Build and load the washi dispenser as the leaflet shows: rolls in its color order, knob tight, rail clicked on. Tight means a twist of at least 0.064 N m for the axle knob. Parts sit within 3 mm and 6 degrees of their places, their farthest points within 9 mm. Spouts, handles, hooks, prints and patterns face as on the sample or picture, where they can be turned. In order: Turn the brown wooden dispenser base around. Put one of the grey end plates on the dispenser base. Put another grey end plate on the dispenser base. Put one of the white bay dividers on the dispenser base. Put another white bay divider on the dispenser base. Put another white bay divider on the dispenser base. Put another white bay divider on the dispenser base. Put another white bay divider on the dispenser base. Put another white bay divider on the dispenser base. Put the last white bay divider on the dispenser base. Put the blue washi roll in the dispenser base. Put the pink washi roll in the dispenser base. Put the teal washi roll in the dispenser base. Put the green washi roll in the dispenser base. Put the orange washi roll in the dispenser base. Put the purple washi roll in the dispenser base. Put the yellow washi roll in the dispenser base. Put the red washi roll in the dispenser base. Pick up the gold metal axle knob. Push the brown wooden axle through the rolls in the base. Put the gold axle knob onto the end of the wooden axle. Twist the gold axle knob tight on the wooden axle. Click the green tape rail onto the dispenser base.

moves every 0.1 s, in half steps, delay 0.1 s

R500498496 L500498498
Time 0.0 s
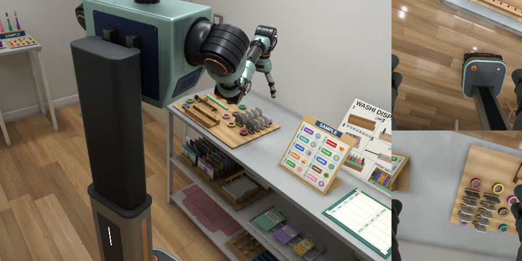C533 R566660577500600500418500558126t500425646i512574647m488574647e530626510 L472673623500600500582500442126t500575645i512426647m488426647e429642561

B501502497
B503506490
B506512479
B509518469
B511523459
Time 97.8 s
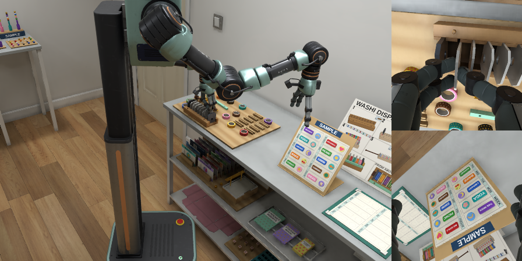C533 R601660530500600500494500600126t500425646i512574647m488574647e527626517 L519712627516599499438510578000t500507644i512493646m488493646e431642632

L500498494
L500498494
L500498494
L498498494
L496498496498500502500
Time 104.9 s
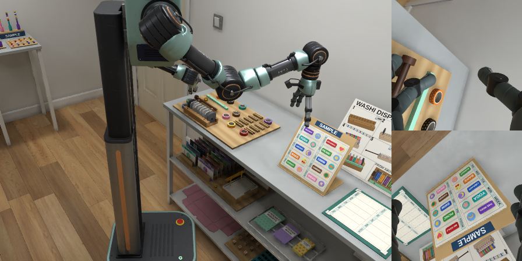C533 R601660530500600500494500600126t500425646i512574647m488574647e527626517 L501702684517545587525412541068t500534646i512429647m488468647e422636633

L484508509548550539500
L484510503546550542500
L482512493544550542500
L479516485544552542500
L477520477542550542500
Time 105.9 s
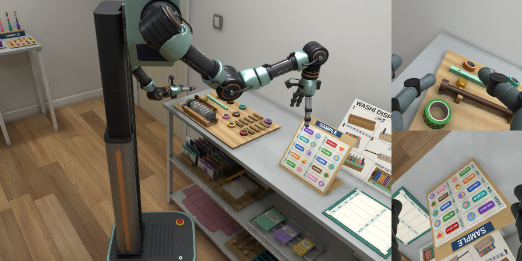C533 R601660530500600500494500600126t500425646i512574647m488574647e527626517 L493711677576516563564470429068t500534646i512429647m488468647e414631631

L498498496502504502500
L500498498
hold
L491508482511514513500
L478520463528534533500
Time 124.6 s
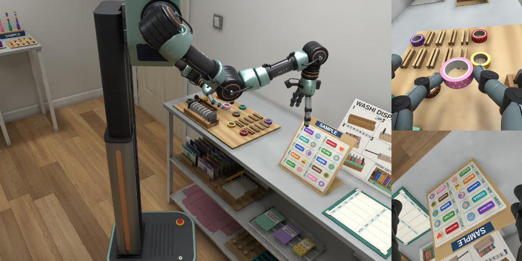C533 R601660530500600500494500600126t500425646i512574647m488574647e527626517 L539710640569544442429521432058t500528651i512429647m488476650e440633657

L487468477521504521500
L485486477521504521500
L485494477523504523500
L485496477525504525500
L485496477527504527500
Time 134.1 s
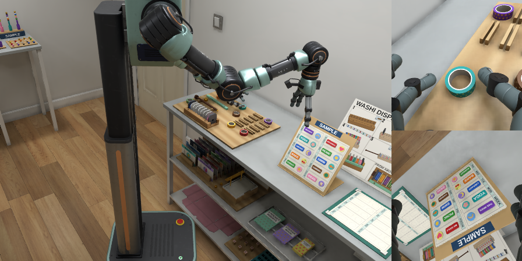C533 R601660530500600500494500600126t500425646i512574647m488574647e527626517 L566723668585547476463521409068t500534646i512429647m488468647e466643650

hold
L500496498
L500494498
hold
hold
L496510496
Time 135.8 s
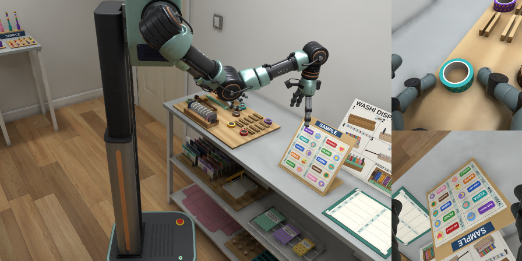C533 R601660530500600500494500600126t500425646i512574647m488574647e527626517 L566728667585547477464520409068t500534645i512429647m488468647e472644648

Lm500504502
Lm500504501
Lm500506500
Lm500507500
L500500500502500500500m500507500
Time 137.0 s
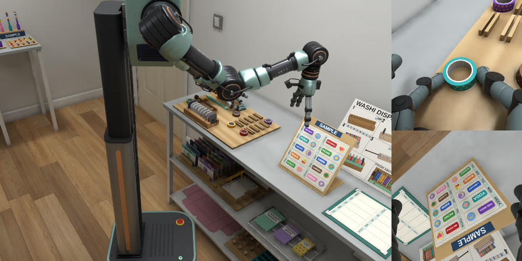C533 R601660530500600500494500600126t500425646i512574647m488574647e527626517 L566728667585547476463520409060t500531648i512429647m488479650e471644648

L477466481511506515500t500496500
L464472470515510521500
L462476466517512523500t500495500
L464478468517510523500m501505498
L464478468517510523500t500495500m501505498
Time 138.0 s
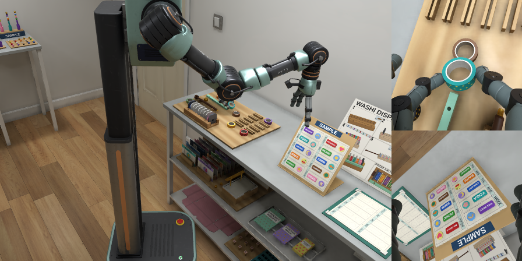C533 R601660530500600500495500600126t500425646i512574647m488574647e527626517 L548717653554582482438524425059t500530649i512429647m488478649e445635657

L430466438535522548500
L426466438535522550500
L428466438535522552500
L432466438535522550500
L432468436533522548500
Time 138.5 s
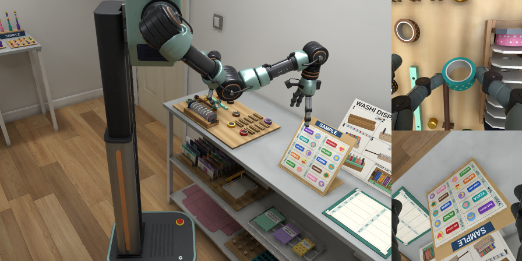C533 R601660530500600500494500600126t500425646i512574647m488574647e527626517 L529709638511599505417512445059t500530649i512429647m488478649e443642644

L443478445526518541500
L462494462518512529500
L481504479509508516500
L492504492
hold
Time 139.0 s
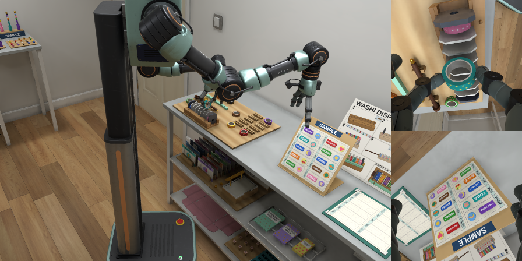C533 R601660530500600500494500600126t500425646i512574647m488574647e527626517 L518706628487597522410498456059t500530649i512429647m488478649e446651613

hold
hold
hold
hold
L498502498
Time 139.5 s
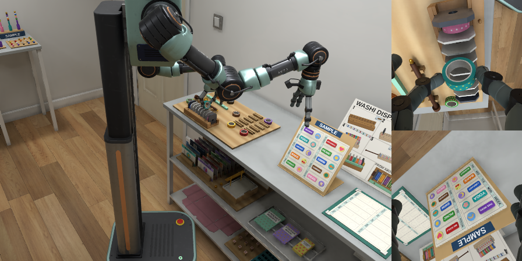C533 R601660530500600500494500600126t500425646i512574647m488574647e527626517 L518706628487597522410497456059t500530649i512429647m488478649e446651612

hold
hold
hold
L496506500500498500500
L492512502498496500500
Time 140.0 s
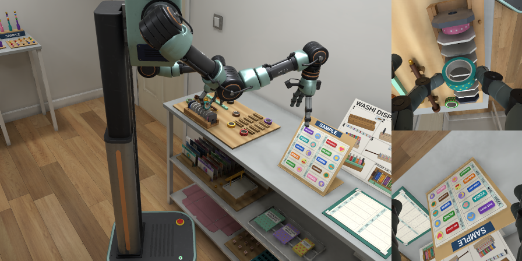C533 R601660530500600500494500600126t500425646i512574647m488574647e527626517 L518707628487597522410497456059t500530649i512429647m488478649e446651612

L490510507
L491504511500500500500
L492504506504500502500
L498506500506500506500
L504510494513500509500
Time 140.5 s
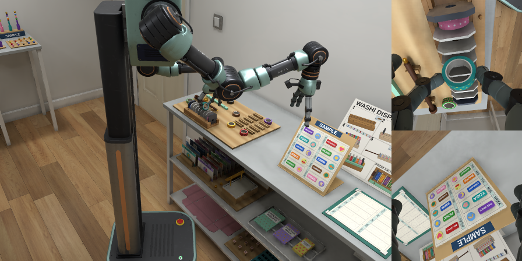C533 R601660530500600500494500600126t500425646i512574647m488574647e527626517 L516709630485596522411497455059t500530649i512429647m488478649e445651614

L505514490517500513500
L505520490515500511500
L504524492513500509500
L500528496508502506500
L498528498504502504500
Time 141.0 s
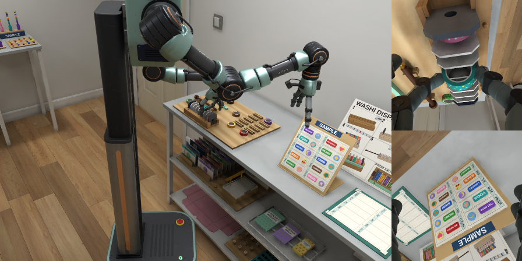C533 R601660530500600500494500600126t500425646i512574647m488574647e527626517 L517715628475591534411493454059t500530649i512429647m488478649e452652604

L498528500
L498528500
L498520500
L498510500
L498504500
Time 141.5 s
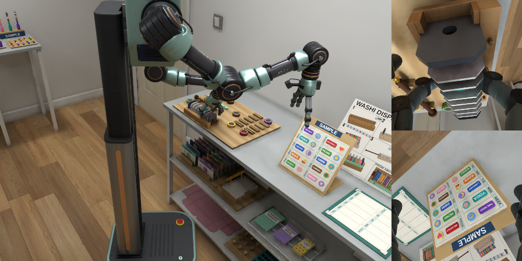C533 R601660530500600500494500600126t500425646i512574647m488574647e527626517 L517721628474590535411492455060t500530649i512429647m488478649e454652603

hold
hold
hold
Lt500509499m500493500
Lt500508499m500494500
Lt500509499m500494500
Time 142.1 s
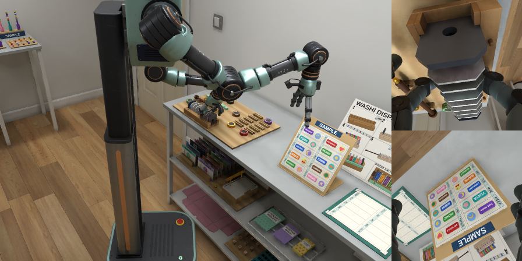C533 R601660530500600500494500600126t500425646i512574647m488574647e527626517 L517722628474590535411492455063t500533648i512429647m488476649e455652603

Lt500510499m500492500
Lt500505500m500490501
Lt500501500m500490501
Lm500491501
Lm500492501
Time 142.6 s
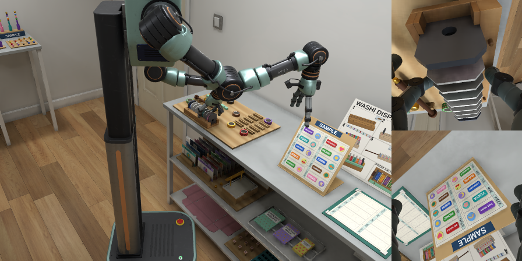C533 R601660530500600500494500600126t500425646i512574647m488574647e527626517 L517722628475590535411493455076t500542648i512429647m488470649e454652603

Lm500494501
Lt500496499m500501499
Lt500495499m500502499
Lt500494499m500501499
Lt500496499m500501499
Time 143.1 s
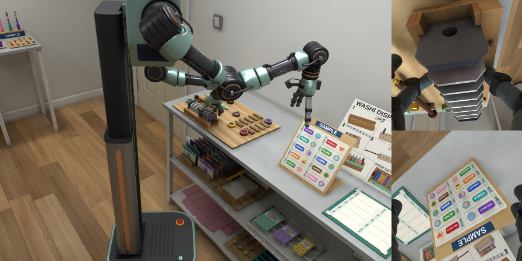C533 R601660530500600500494500600126t500425646i512574647m488574647e527626517 L517722628475590535411492455073t500538647i512429647m488466649e454652603

hold
Lm500501499
L498498500m500501499
Lm500501499
hold
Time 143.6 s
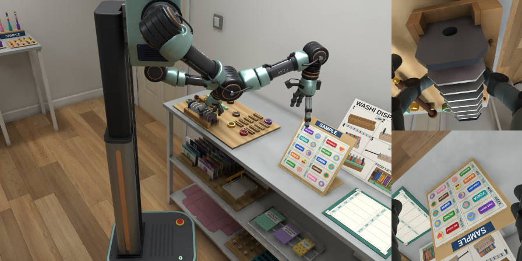C533 R601660530500600500494500600126t500425646i512574647m488574647e527626517 L517722628475590535411492455069t500534646i512429647m488467647e454652603

L498498500t500499499
hold
hold
hold
hold
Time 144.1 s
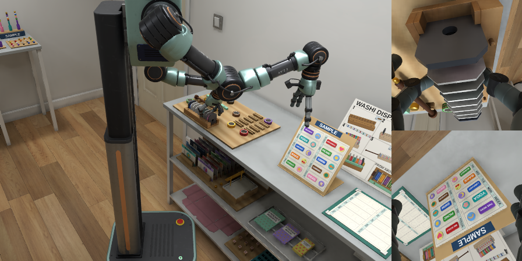C533 R601660530500600500494500600126t500425646i512574647m488574647e527626517 L517722629475590535411492455068t500533645i512429647m488468647e454652603

L498476500
L498450502502502502500
L495424516509512512500
L490410535515526523500
L487426553522540535500
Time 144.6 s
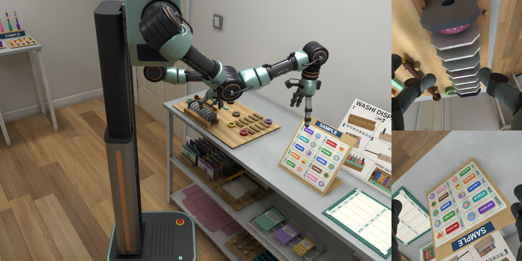C533 R601660530500600500494500600126t500425646i512574647m488574647e527626517 L517709632472587540409489460068t500533645i512429647m488468647e454652602

L484456567526550545500
L482480575531556550500
L480496577531558550500
L478502577531560550500
L476502575531558548500
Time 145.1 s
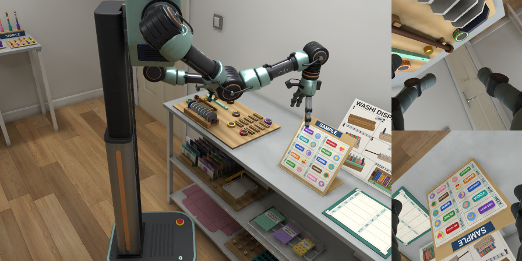C533 R601660530500600500494500600126t500425646i512574647m488574647e527626517 L512701651468559574411454498068t500533645i512429647m488468647e453652602

L476502573533558550500
L478502567533556552500
L477504559531554552500
L477504553531552552500
L477502549533550554500
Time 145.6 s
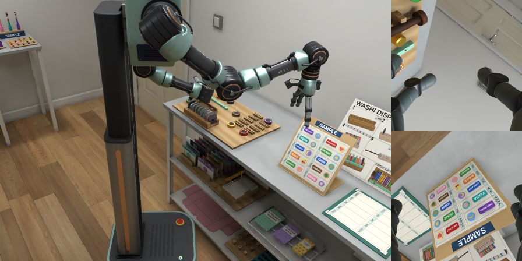C533 R601660530500600500494500600126t500425646i512574647m488574647e527626517 L507701670494524597449416518068t500533645i512429647m488468647e442650608

L478500543535550556500
L478500535535548556500
L477500527535544556500
L477500521537542556500
L479500517539542556500
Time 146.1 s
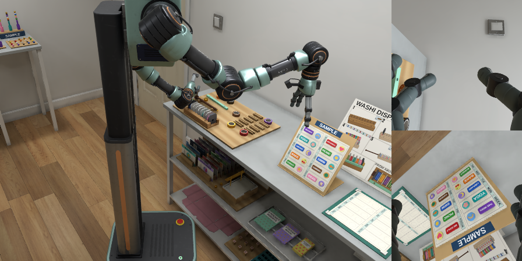C533 R601660530500600500494500600126t500425646i512574647m488574647e527626517 L502701680532499595505400497068t500533645i512429647m488468647e430645618

L479500513539542558500
L480498509537538554500
L486498503524522533500
hold
hold
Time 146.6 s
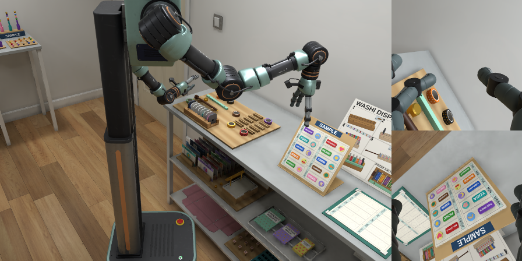C533 R601660530500600500494500600126t500425646i512574647m488574647e527626517 L499701683561494579540416463068t500533645i512429647m488468647e421638627

hold
hold
L490496499517516523500
L484496497537532548500
L480500495545538558500
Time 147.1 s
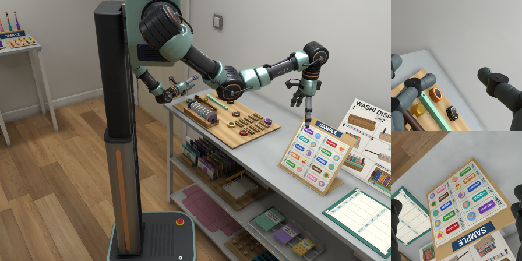C533 R601660530500600500494500600126t500425646i512574647m488574647e527626517 L498701682568495574546425453068t500533645i512429647m488468647e420637628

L482502493545536556500
L482504493545536558500
L483510491545538558500
L483520491543536556500
L483532491543536556500
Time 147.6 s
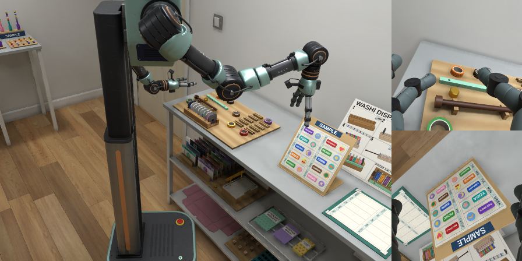C533 R601660530500600500494500600126t500425646i512574647m488574647e527626517 L494704680587512547548481414068t500533645i512429647m488468647e412625640

L486558493539532550500
L488576493532526542500
L494570494519516525500
L496554496
L498528498500500502500
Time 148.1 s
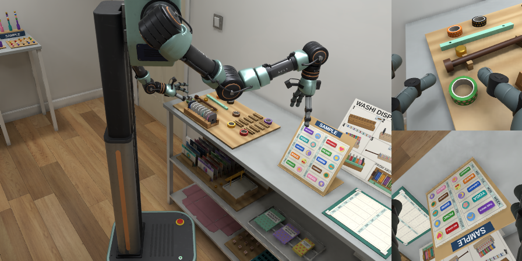C533 R601660530500600500494500600126t500425646i512574647m488574647e527626517 L492721678588534533527521406068t500533645i512429647m488468647e415626643

hold
hold
hold
L500508496
L502518494
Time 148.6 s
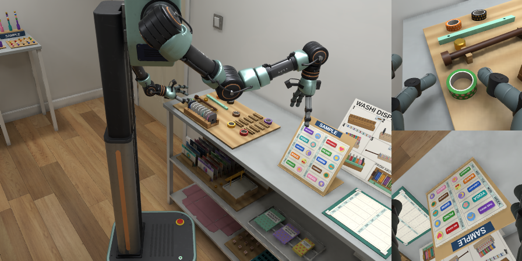C533 R601660530500600500494500600126t500425646i512574647m488574647e527626517 L491724678588534533527521406068t500533645i512429647m488468647e417629641

L502520494
L500518496
L498512498
L498506498
hold
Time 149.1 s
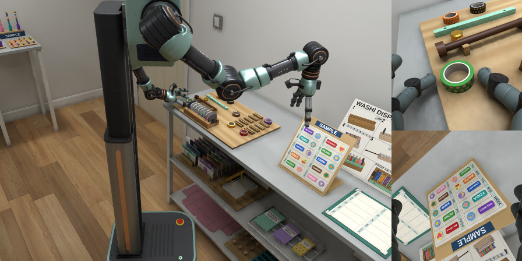C533 R601660530500600500494500600126t500425646i512574647m488574647e527626517 L492729677588534533527521406068t500533645i512429647m488468647e421634639

Lt500501501
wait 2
Lm500505501
Lt500492500m500504501
Lt500495502
Lm500504502
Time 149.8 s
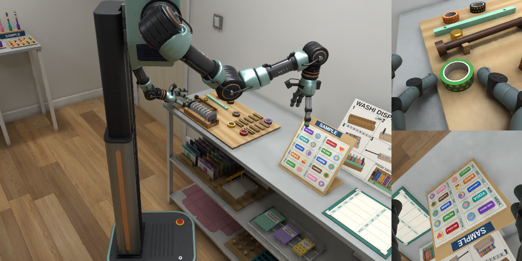C533 R601660530500600500494500600126t500425646i512574647m488574647e527626517 L492729677588534533527521406066t500532646i512429647m488470648e422634639

Lm500504501
Lt500499501m500505501
Lt500498501m500507500
Lt500497500m500507499
Lm500507499
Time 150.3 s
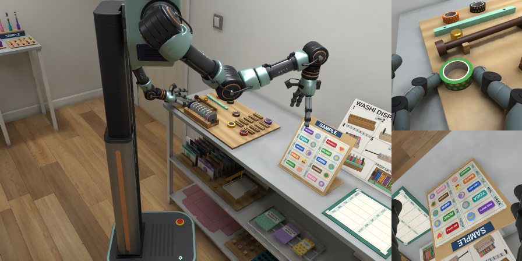C533 R601660530500600500494500600126t500425646i512574647m488574647e527626517 L492729677588534533527521406059t500528648i512429647m488475650e422634639

hold
Lt500497500
hold
L500496500
L500480500496498496500
L502466500491492488500m501505499
L504462500478482471500
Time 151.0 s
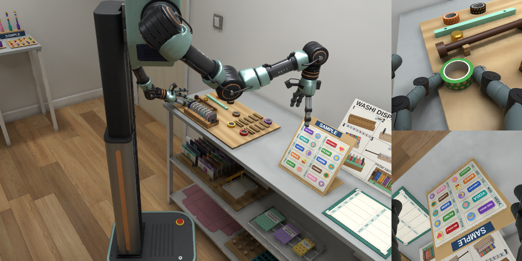C533 R601660530500600500494500600126t500425646i512574647m488574647e527626517 L492727678588534533528519406058t500528649i512429647m488476650e421633639

L510464501464472456500
L514462501457466448500
L516462501455464446500
L514464503455464444500
L514464503455462444500
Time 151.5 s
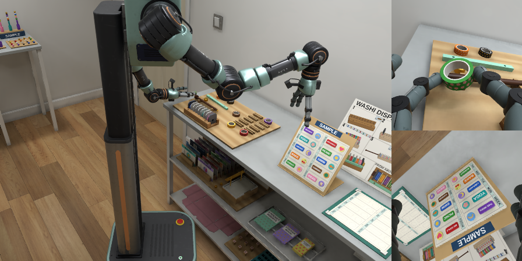C533 R601660530500600500494500600126t500425646i512574647m488574647e527626517 L495717679587513548550475417058t500528649i512429647m488476650e421635635

L514462501455462444500
L514464499455464444500
L514468497455464444500
L514470495457462444500
L512476491457464444500
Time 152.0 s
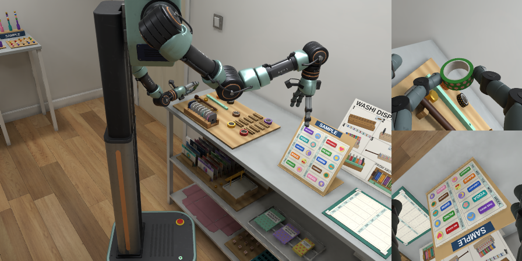C533 R601660530500600500494500600126t500425646i512574647m488574647e527626517 L499707680567498574543420459058t500528649i512429647m488476650e423639627

L511476489457462442500
L509480489459462444500
L507482488459462442500
L505486486459462444500
L505488484459462444500
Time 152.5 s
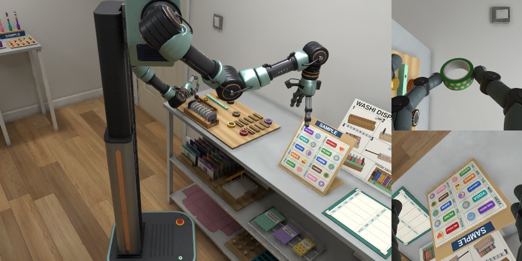C533 R601660530500600500494500600126t500425646i512574647m488574647e527626517 L501702679536504593499400504058t500528649i512429647m488476650e426642619

L505492480459460442500
L503494478461460444500
L505494474459458446500
L505494474461458450500
L503498482476474469500
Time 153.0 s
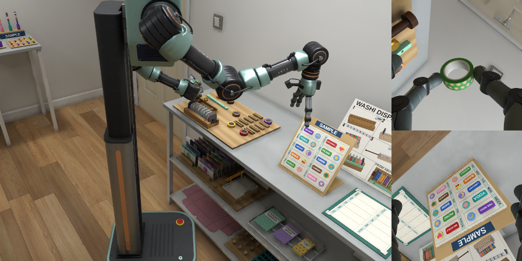C533 R601660530500600500494500600126t500425646i512574647m488574647e527626517 L502701673508529595443423529058t500528649i512429647m488476650e428644614

L500500492491492490500
hold
hold
L501496484483480479500
L506496468466460460500
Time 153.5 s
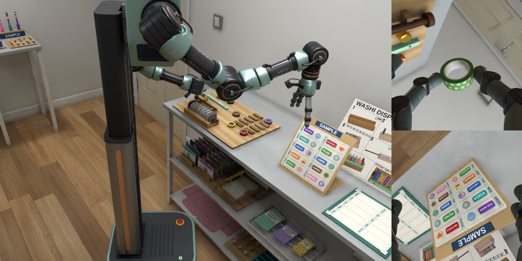C533 R601660530500600500494500600126t500425646i512574647m488574647e527626517 L503701671502539592430435529058t500528649i512429647m488476650e429645613

L510496455455450454500
L511498451454448456500
L511498445454446460500
L513500441452446465500
L513500437450446467500
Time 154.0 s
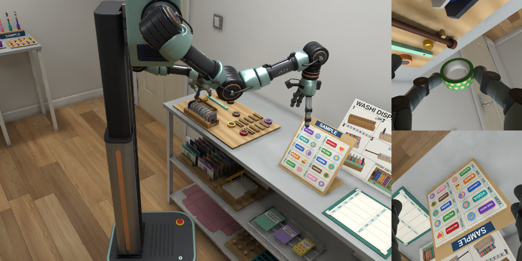C533 R601660530500600500494500600126t500425646i512574647m488574647e527626517 L505702659488573568403476508058t500528649i512429647m488476650e434646618

L512502433448446469500
L512502435448448471500
L511504441452452473500
L506510456465464480500
L502514472477478489500
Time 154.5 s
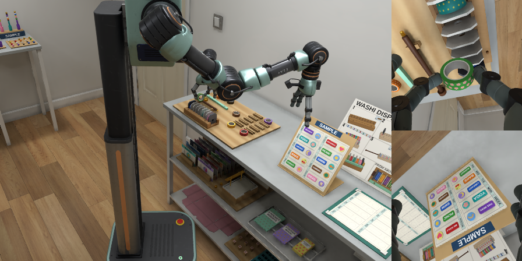C533 R601660530500600500494500600126t500425646i512574647m488574647e527626517 L509703641491597522406499466058t500528649i512429647m488476650e435643635

L499510486490488495500
hold
hold
hold
L498508498500502500500
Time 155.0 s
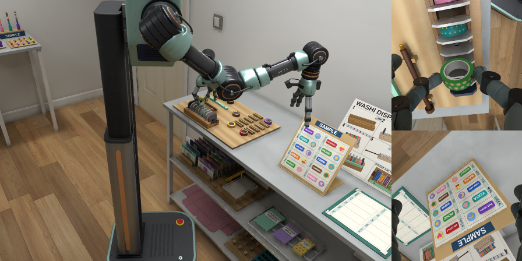C533 R601660530500600500494500600126t500425646i512574647m488574647e527626517 L510705637494599511410500456058t500528649i512429647m488476650e434641639

L496516498500504500500
L494510502
L490502507
L492502506502500502500
L498506500506500504500
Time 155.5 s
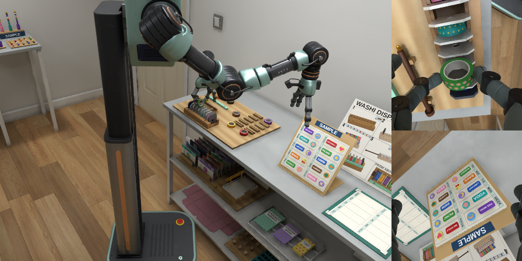C533 R601660530500600500494500600126t500425646i512574647m488574647e527626517 L509708638495599511410500457058t500528649i512429647m488476650e434641639

L504512494513500509500
L505514490517500511500
L505518488517500511500
L501524490513500509500
L500526494508500506500
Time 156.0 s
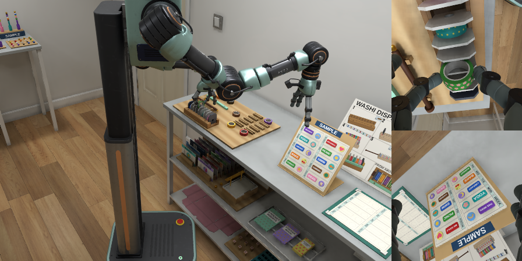C533 R601660530500600500494500600126t500425646i512574647m488574647e527626517 L510712637487597522410497457058t500528649i512429647m488476650e438647625

L500528498506500504500
L500530498
L498528498
L500518498
L498510500
